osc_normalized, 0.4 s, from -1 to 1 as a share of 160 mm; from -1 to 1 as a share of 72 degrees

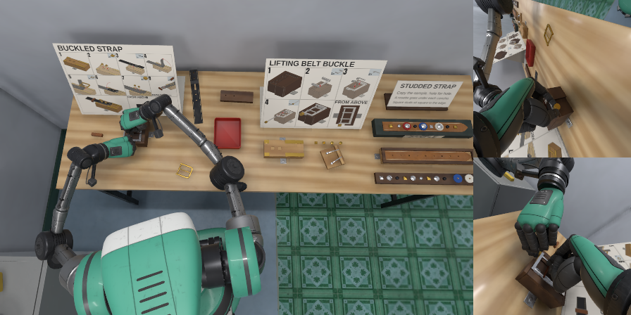R 601 136 65, -1 25 -97, -3 97 25, 0, tips 21 44 80, 17 51 125, 6 43 74, -10 40 66, -22 39 60. L 561 158 55, 63 -1 -78, 17 98 12, 1, tips 14 -35 124, 16 -57 124, 7 -45 63, -10 -43 56, -22 -42 51. Base. Camera 121 -187 1149, 28 -5 -96, -16 -99 1

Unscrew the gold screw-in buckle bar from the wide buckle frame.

[0.000, 0.000, 0.000, 0.000, 0.000, 0.000, 1.00, 0.000, 0.000, 0.000, 0.006, 0.000, 0.001, 0.000, 0.000, 0.000, 0.000, 0.000, 0.000, 0.000, 0.000, 0.000, 0.000, 0.010, 0.011, -0.288, 0.058, -0.005, 0.95, -0.025, 0.132, 0.044, -0.019, -0.114, 0.045, 0.000, 0.000, 0.000, 0.000, 0.000, 0.000, 0.000, 0.000, 0.000, 0.000, 0.000, 0.000]
